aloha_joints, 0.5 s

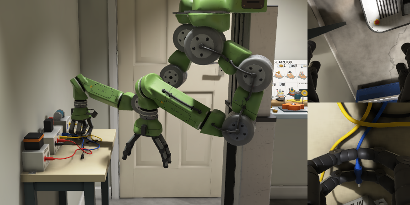R joints 18 21 14 73 128 137 51, 546 -347 0, 0 0 -100, 51 86 0, 0, tips 18 -8 131, 18 5 132, -18 9 129, -18 -11 129. L joints -21 -62 63 116 124 148 121, 257 113 76, 4 -9 -100, -93 35 -7, 126, tips 18 74 147, 18 -74 147, -18 -74 147, -18 74 147. Torso joints 661. Base. Camera 282 1348 550, -4 -97 -22, -100 4 1
[-0.359, -1.090, 1.096, 2.030, 2.165, 2.585, 2.118, 1.00, 0.018, 0.074, 0.147, 0.018, -0.074, 0.147, -0.018, -0.074, 0.147, -0.018, 0.074, 0.147, 0.311, 0.366, 0.245, 1.271, 2.233, 2.399, 0.888, 0.00, 0.018, -0.008, 0.131, 0.018, 0.005, 0.132, -0.018, 0.009, 0.129, -0.018, -0.011, 0.129, 0.661, 0.000, 0.000, 0.000]

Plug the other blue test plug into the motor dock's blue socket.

[-0.359, -1.089, 1.097, 2.029, 2.165, 2.586, 2.118, 1.00, 0.018, 0.074, 0.147, 0.018, -0.074, 0.147, -0.018, -0.074, 0.147, -0.018, 0.074, 0.147, 0.313, 0.272, 0.398, 1.332, 2.047, 2.462, 0.498, 0.00, 0.018, 0.016, 0.110, 0.018, -0.028, 0.097, -0.018, -0.022, 0.103, -0.018, 0.020, 0.102, 0.661, 0.000, 0.000, 0.000]
